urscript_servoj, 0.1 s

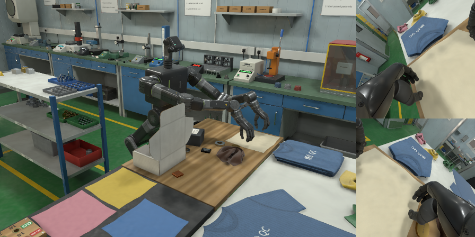R joints 85 2 -92 55 53 -62 59, 649 38 867, -1 0 -100, 100 7 -1, 30, tips 15 25 124, 21 69 125, 4 70 125, -13 70 122, -28 71 109. L joints 51 24 -28 78 26 -79 23, 639 252 869, -1 -1 -100, -100 -6 1, 30, tips 15 -24 125, 21 -69 125, 4 -69 125, -13 -70 122, -28 -72 109. Torso joints 273. Base. Camera 1434 -1524 1659, -61 70 -36, 75 66 1
servoj([1.4756, 0.0327, -1.6007, 0.9579, 0.9208, -1.0776, 1.0374]) # right
rq_move(176) # right
set_thumb([0.015, 0.025, 0.124]) # right
set_index([0.021, 0.069, 0.125]) # right
set_middle([0.004, 0.070, 0.125]) # right
set_ring([-0.013, 0.070, 0.122]) # right
set_little([-0.028, 0.071, 0.109]) # right
servoj([0.8928, 0.4255, -0.4816, 1.3608, 0.4485, -1.3825, 0.3935]) # left
rq_move(175) # left
set_thumb([0.015, -0.024, 0.125]) # left
set_index([0.021, -0.069, 0.125]) # left
set_middle([0.004, -0.069, 0.125]) # left
set_ring([-0.013, -0.070, 0.122]) # left
set_little([-0.028, -0.072, 0.109]) # left
set_torso([0.273])
set_base([0.000, 0.000, 0.0000])

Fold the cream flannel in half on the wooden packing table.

servoj([1.4405, 0.0004, -1.6107, 0.8693, 0.9110, -1.0181, 1.0111]) # right
rq_move(177) # right
set_thumb([0.015, 0.024, 0.124]) # right
set_little([-0.028, 0.072, 0.109]) # right
servoj([0.8842, 0.4062, -0.4909, 1.2928, 0.4313, -1.3116, 0.3821]) # left
set_index([0.021, -0.070, 0.125]) # left
set_middle([0.004, -0.070, 0.125]) # left
